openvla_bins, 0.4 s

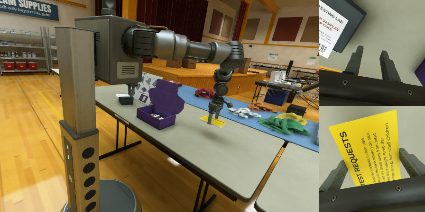R 345 91 1047, -11 94 34, -66 19 -73, 99. L -245 -108 1410, -11 94 33, 76 30 -58, 34. Base. Camera 1319, 11 -94 -33

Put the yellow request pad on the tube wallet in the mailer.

127 127 129 128 128 128 204 127 128 128 128 128 128 80 118 128 116
